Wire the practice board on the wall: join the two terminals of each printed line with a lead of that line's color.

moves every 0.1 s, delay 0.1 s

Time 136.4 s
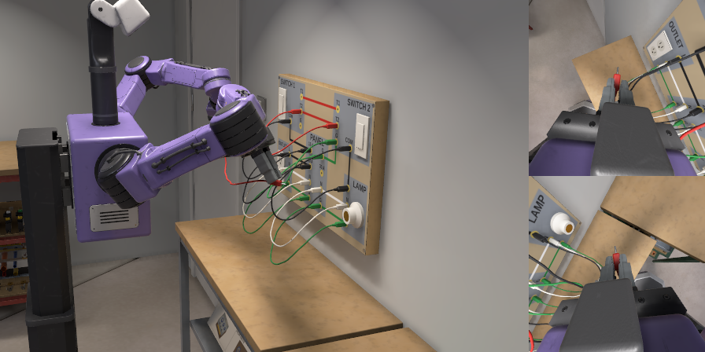C516 R511601605549583473452500412012e489558536 L478596712516581556596500473012e405554736

R527447543500471499500 L535449492501530499500
R528454550500470500500e503494523 L538455491501531499500e506497496
R529459554500470500500 L541461491500532500500
R531465555501471500500 L544467491500532500500
R532468555501472499500 L547472491500531499500
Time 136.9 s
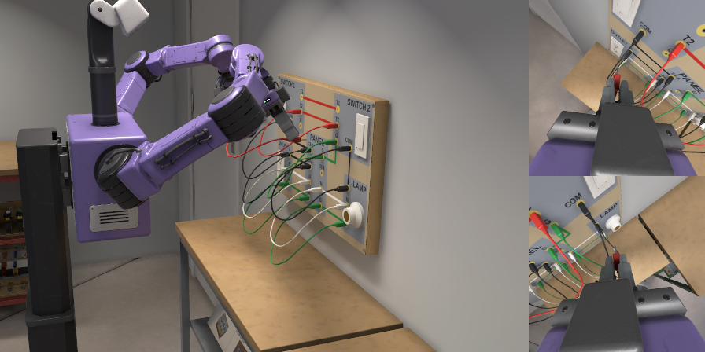C516 R523579624556583496495499400012e488552543 L494575708539581543574500432012e406550733

R532472553501473499500 L549478491501530498500
R532475550501475499500 L549482492501528498500
R533482542501481500500 L545487497501523499500
R532489533501487500500 L540492501500516499500
R526495521501493500500 L530497504
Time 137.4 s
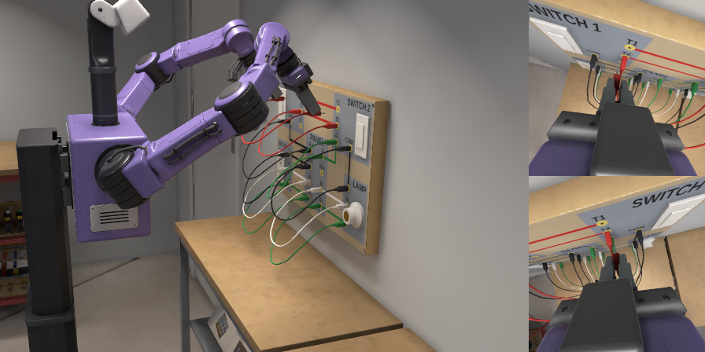C516 R537567646553583517531500405012e490552559 L514566705554581524540501408012e415551730

R518499512 L521500504
R510501504500499499500 L510500503500501500500
R503501501
hold
hold
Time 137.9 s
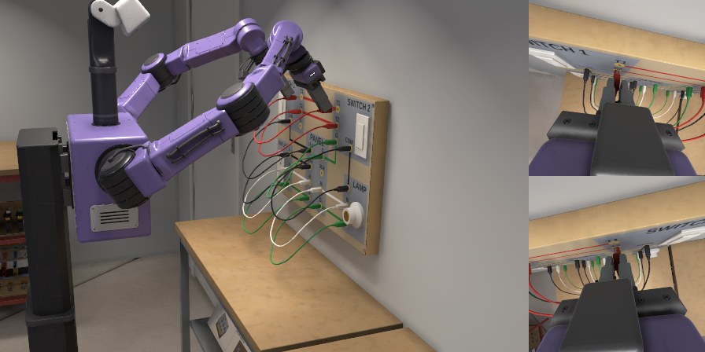C516 R544566650553582520535500406012e490553565 L522565706556580521535500406012e420551728

hold
hold
hold
hold
hold
hold
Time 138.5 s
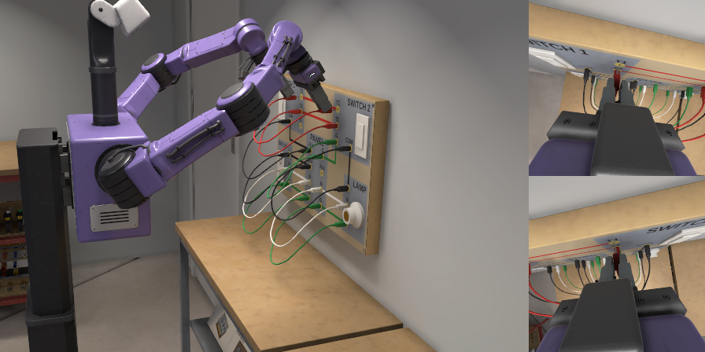C516 R544566650553582520535500406012e490553565 L522565706556580521535500406012e420551728

hold
R500498500 L502500500
R501497500 L503499500
hold
hold
hold
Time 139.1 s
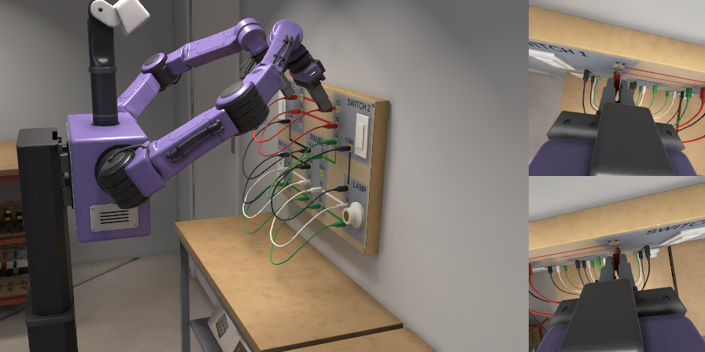C516 R544566650553582520535500406012e490552565 L522565706556581521535500406012e421551728

R500499501 L501500500
hold
R503500502 L504500501
R506500503 L507501502
R510501504 L510501504500500499500
R513502504501500499500 L512502506
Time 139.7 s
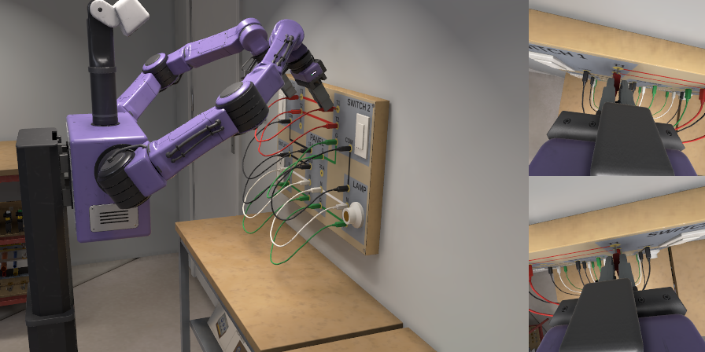C516 R545565651553582520535500406012e490552567 L524565706555581521535500406012e421551727

R517504505 L515504508
R521505506501500498500 L519505510501500498500
R524506507 L523507511
R528508508500500498500 L525509512
R526508508 L524510512
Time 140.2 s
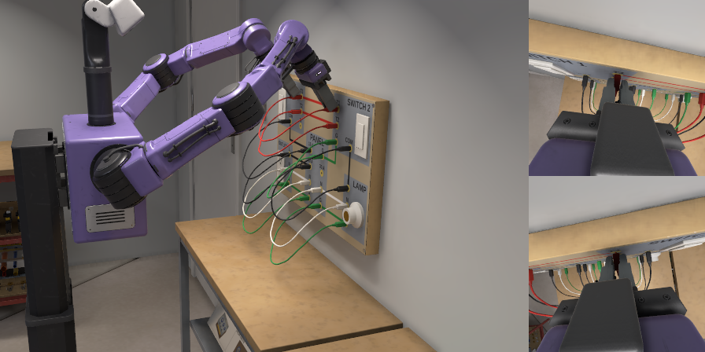C516 R548566652553582520535500406012e490554570 L526565707556580521535500406012e424552726

R524508507
hold
hold
hold
R516506504 L515507507
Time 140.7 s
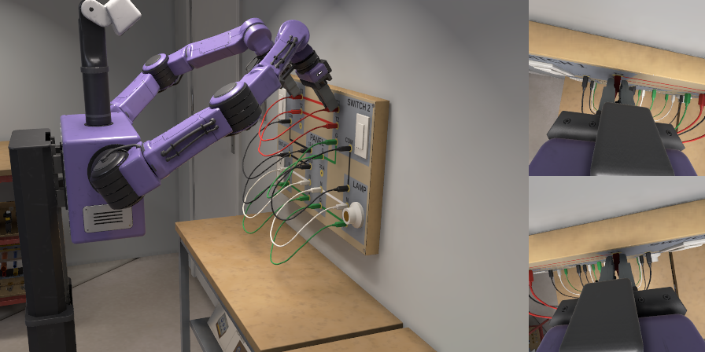C516 R548566652553582520535500406012e490554572 L527565708556580521535500406012e426552725

R508503502500500499500e502500491 L507504503
R503501501500500500500 L502502501500500499500
R500500499500500500512 L499500500500500500512
R499500499 L499500499
hold
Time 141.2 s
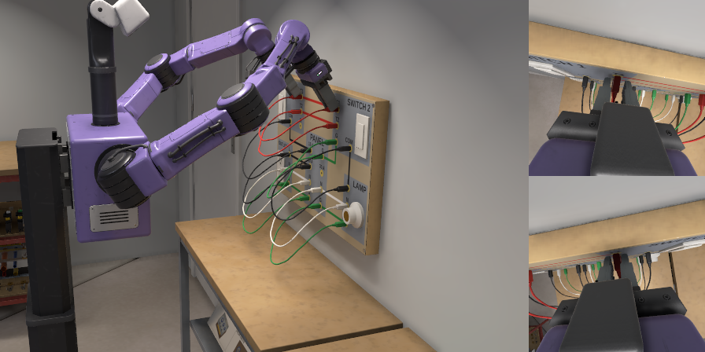C516 R549566652553583520535500406024e491554570 L527565708556580521535500406024e423551726

hold
R497497499 L496497499
R494495498 L493495498
R490492495500501501500 L489492497500499500500
R483486487500503501500 L479487498500497500500e488496504
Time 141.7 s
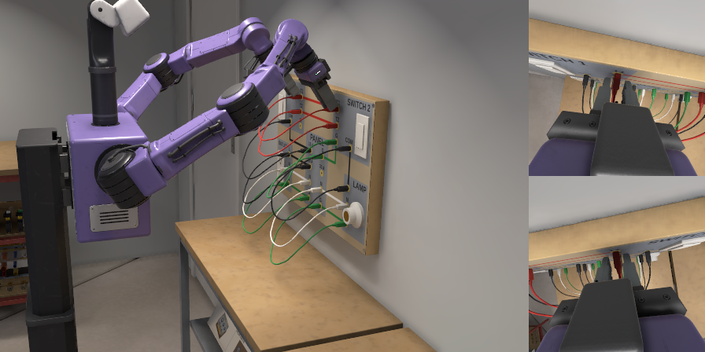C516 R547565651553582520535500406024e490553569 L525564707556580521535500406024e422551726

R478482477500507500500 L467482501500493500500e481494506
R476481464500513500500 L458480510500487500500
R478483458500517500500 L455482517500483500500
R484488461500517500500 L462488519500483500500
R491493470500513500500 L473493516500487500500
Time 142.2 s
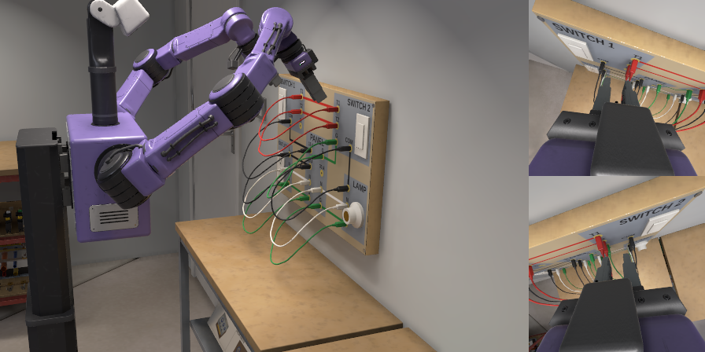C516 R538558639556582512520501402024e487548560 L510557711553580529549500413024e414548729

R496497483500508501500 L486498510500492501500
hold
L499500501
hold
hold
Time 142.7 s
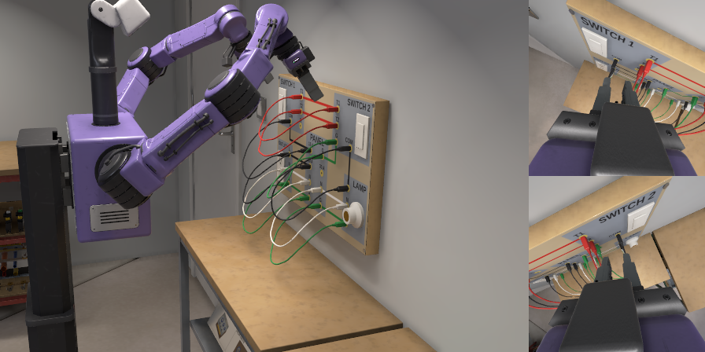C516 R536556633556583507510501401024e485545555 L505556714549580534557500418024e409547730

hold
R500500500
hold
hold
hold
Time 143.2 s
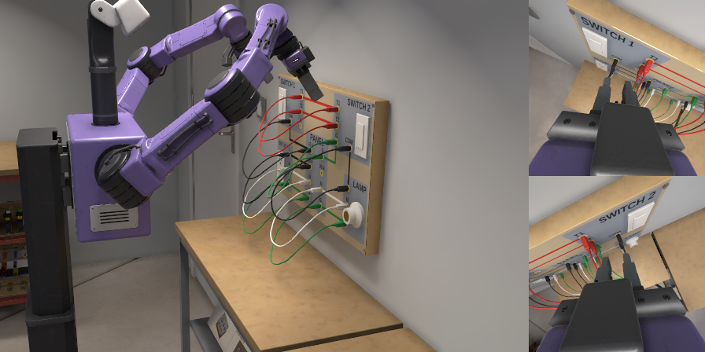C516 R536556633556583506510501401024e485545555 L505556714549580534557500418024e409547730

hold
hold
hold
hold
hold
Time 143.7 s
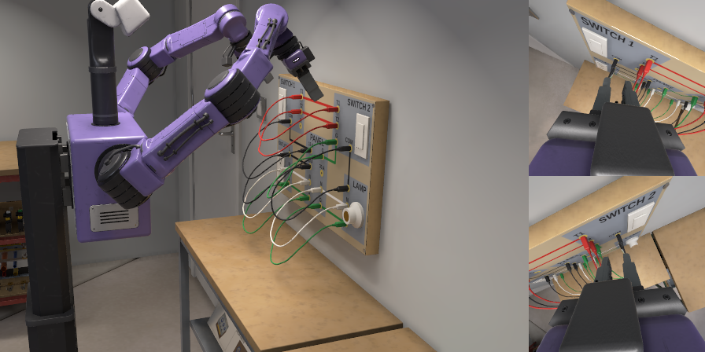C516 R536556633556583506510501401024e485545555 L505556714549580534557500418024e409547730

done
